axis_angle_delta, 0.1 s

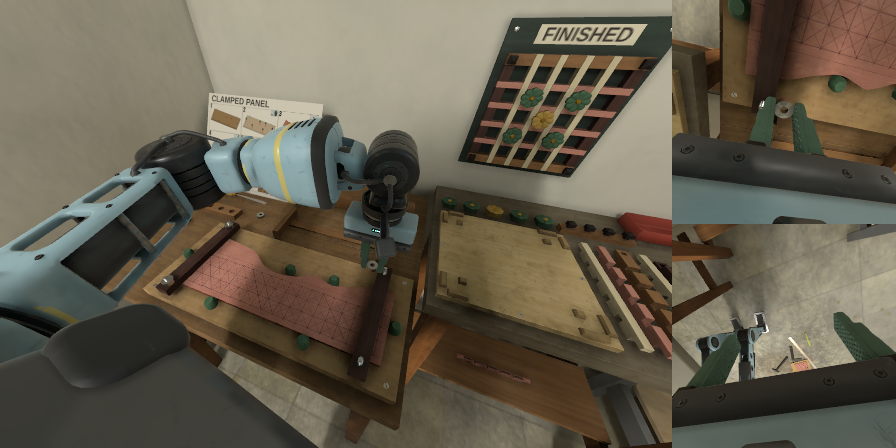R 379 -399 955, 0 0 -100, 1 -100 0, 110. L 493 110 886, 0 1 -100, -14 99 1, 21. Base. Head 29 41. Camera 215 40 1230, 66 36 -66, 48 -88 0

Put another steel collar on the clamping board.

right position: 0.0 0.0 0.0; rotation: 0.57 -0.82 0.00 0.1
left position: -0.2 -2.4 -0.3; rotation: -0.92 -0.38 -0.02 0.2; gripper: 0.0
base: 0.0 0.0 0.0
